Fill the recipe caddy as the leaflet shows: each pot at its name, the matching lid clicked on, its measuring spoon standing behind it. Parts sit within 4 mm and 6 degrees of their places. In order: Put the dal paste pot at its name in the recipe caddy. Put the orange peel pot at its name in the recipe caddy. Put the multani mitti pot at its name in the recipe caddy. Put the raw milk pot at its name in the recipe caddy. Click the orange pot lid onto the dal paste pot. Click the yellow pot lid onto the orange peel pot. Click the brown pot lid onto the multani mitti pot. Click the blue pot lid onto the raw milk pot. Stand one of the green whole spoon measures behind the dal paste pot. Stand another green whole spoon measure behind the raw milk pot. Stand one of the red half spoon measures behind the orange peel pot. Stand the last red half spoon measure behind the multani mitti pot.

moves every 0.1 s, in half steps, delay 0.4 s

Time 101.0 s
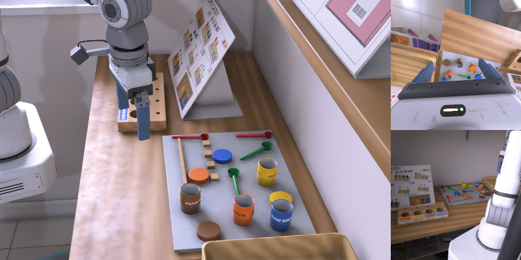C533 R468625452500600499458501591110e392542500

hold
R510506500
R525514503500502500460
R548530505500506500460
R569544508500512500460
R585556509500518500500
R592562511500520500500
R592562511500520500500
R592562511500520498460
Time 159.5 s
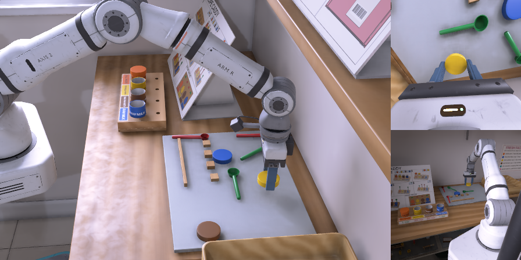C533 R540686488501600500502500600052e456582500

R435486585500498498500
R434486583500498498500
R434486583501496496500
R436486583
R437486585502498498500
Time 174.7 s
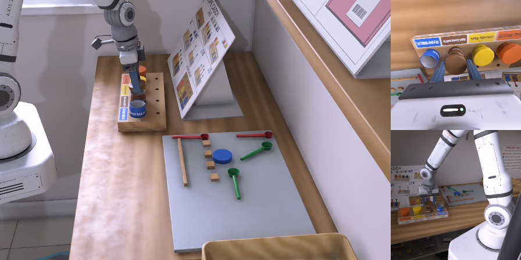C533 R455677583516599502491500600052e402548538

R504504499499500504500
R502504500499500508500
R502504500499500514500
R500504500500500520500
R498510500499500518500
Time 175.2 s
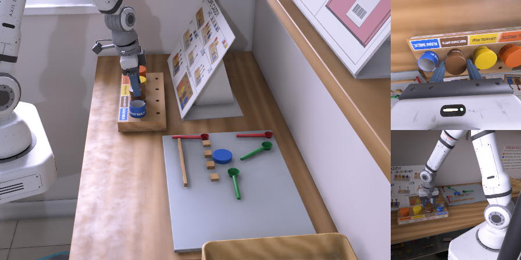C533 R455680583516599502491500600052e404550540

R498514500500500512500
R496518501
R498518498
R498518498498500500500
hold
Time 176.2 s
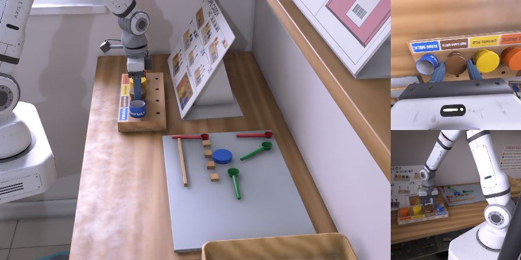C533 R455683583501600501491499600052e411553543

hold
hold
hold
R498504500
R498508502500500500514
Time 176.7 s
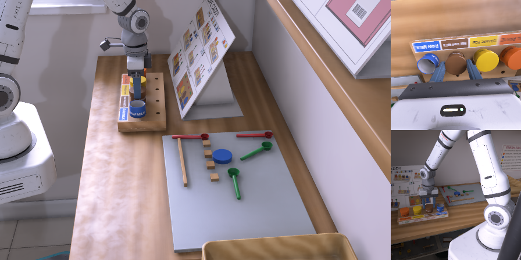C533 R455682582500600500491500600052e410552542

R498506502
hold
hold
R500496498
R502480498
R508464490
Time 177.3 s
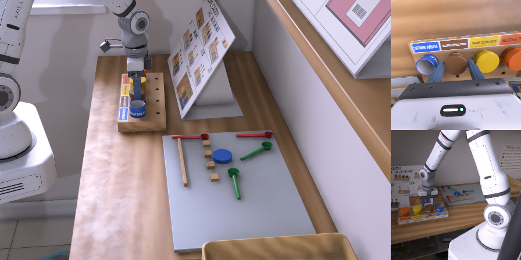C533 R455683583500600500491500600063e410553543

R531462468
R553468445500500500510
R566484431
R573496423500502500500
R575502421
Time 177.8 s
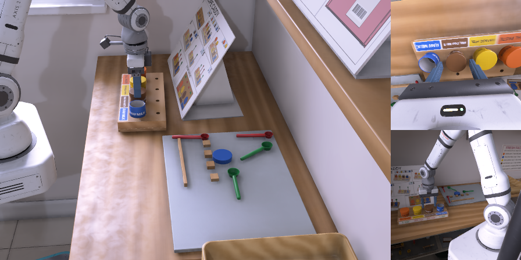C533 R455679582500600500491500600066e408551540

R575504421
R575504423
R575504423500502500500
R575504421
R575504421
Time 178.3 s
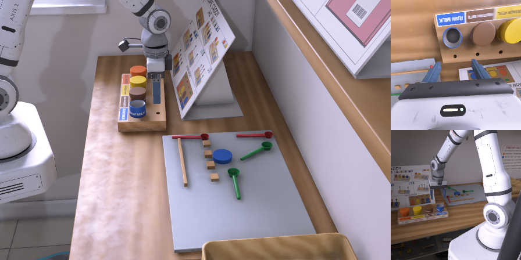C533 R473675564500600501492499600076e414551532

R575504421
R575504421498502498500
R575504421
R573508423
R566522431500502500500
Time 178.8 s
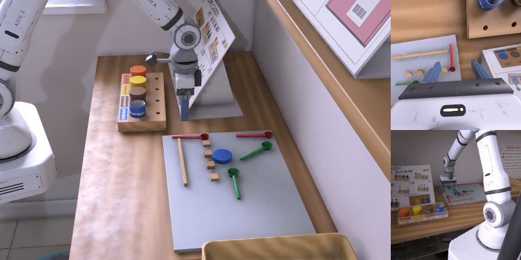C533 R495676540499600501493499600076e428557522

R554536443
R533542467
R512536488
R502520500
hold
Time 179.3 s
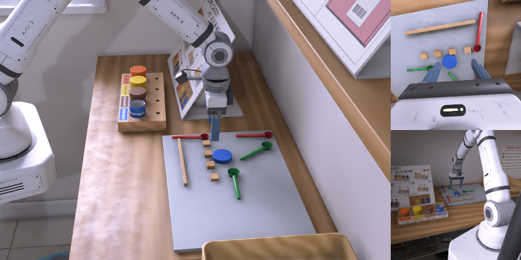C533 R514679520499600501495499600076e441566514

hold
hold
hold
R500522502
R502542502
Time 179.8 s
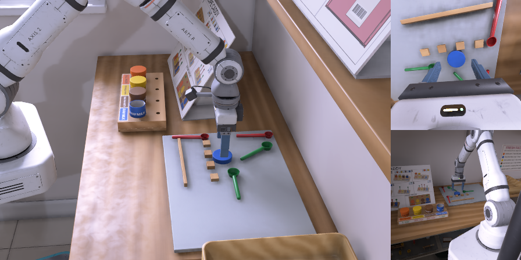C533 R517686518500600500495500600076e444569514

R502546502
R502536500500500498500
R498522500
hold
R500500500
R500498500500500500460
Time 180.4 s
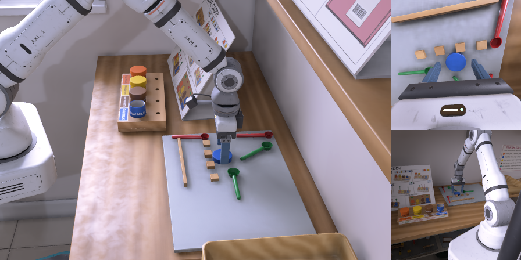C533 R517693518500600500495500600076e449573514

R500500500500500500460
R500502500500500500460
R500500500500500500460
R500500500500500500460
R500500500500500500490
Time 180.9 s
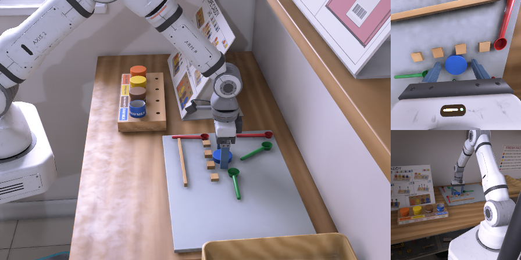C533 R517695518500600500495500600069e449573514

R500500500500500500490
R500500500500500500490
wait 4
R496480501
R489460506
R466450525500498498500
R441454544500498498500
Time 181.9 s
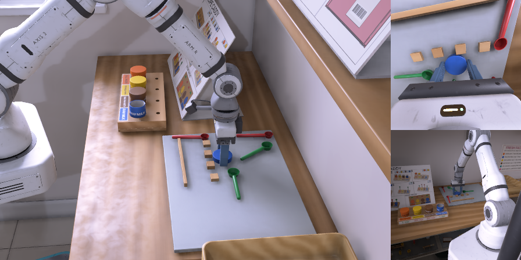C533 R517695518500600500495500600052e449573514

R427460556499500496500
R420468562501500494500
R416472562501498494500
R416472562501498494500
R418472562501498494500
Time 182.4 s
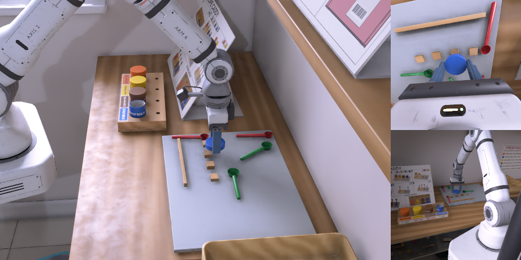C533 R510686523502600500494500600052e441565517

R418474562501498494500
R416474562501498494500
R416472562503498493500
R418472562503498493500
R418476562501498494500
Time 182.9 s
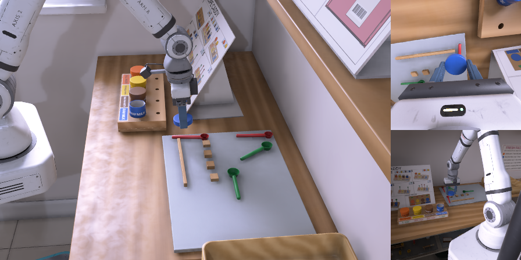C533 R486678542509600500493501600052e417551524

R424488559
R432502551502500498500
R459520532
R484530513
R498522502
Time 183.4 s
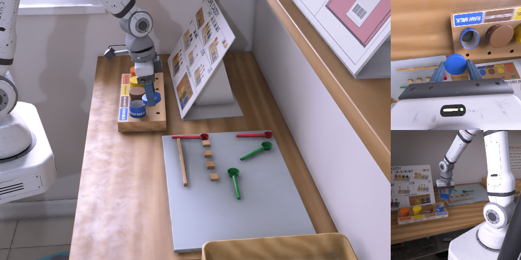C533 R466672557515599501491500600052e402545525

hold
hold
hold
R500512500
R498522500
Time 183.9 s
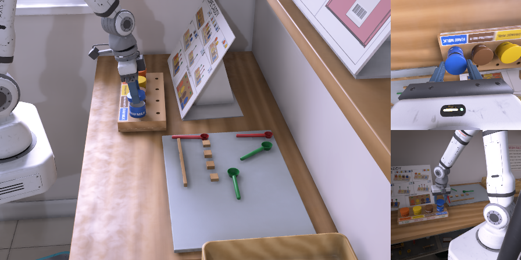C533 R456676564516599502491500600052e400545529

R500522500
R500514500
R502508500
R504506499
R506504499499500504500
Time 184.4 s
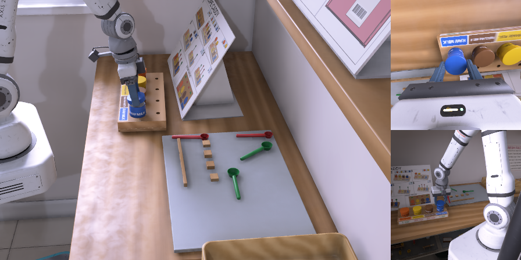C533 R456678564516599502491500600052e401546530

R504504499498500509500
R500504500499500514500
R500504502499500518500
R498510500499500518500
R498516500500500512500
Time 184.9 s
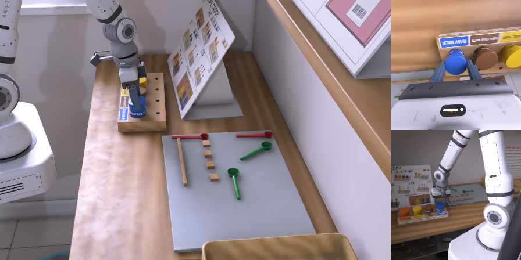C533 R457681564514599501491500600052e405547532

R498518500499500506500
R498518500
R500518500
hold
hold
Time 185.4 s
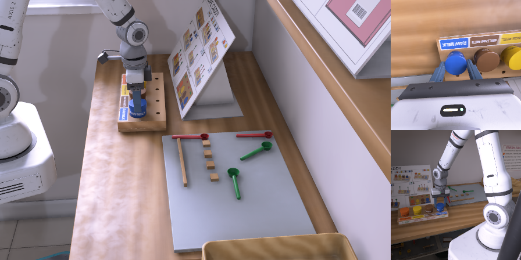C533 R457683564501600501491500600052e410549533

R498506500
R498494500
R500492500
hold
hold
hold
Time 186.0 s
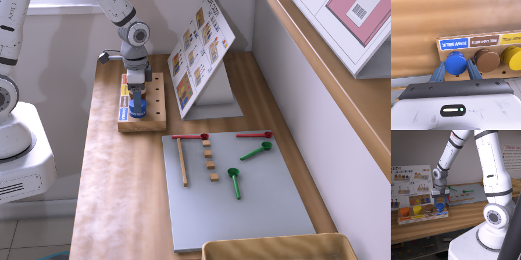C533 R457683564500600500491500600052e410550534

R498502498
R498506498502500500513
hold
hold
hold
R500496500
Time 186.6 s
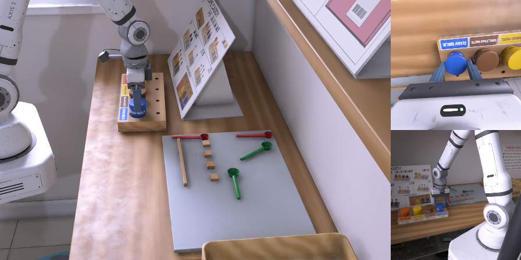C533 R456682564500600500491500600052e409549533

R502480498
R509464492500498500500
R527460473499490504500
R546468455498480511467
R552484452499472514500
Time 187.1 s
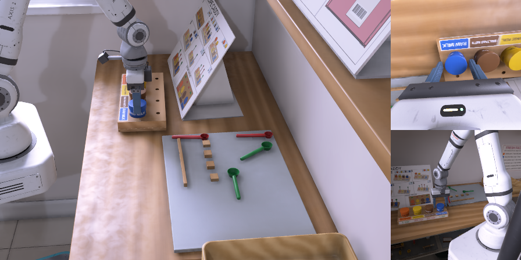C533 R456683564500600501491499600065e410549533

R545496457497468517500
R539500460495466515500
R541500458493466516500
R541500456493466516500
R541502458491466516500
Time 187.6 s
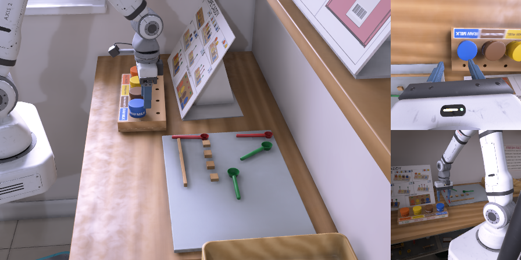C533 R466675555492600499475499597051e413550528

R541500458490466514500
R543500455490466514500
R543500455488466512500
R543500455488466512500
R543500457488466510500
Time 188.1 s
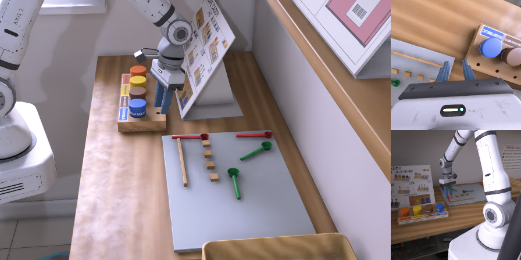C533 R476675545480598490449499586032e423554528

R545500455486466511500
R545500455485466509500
R545500455485466509500
R545498455485466507500
R546500455483466507500
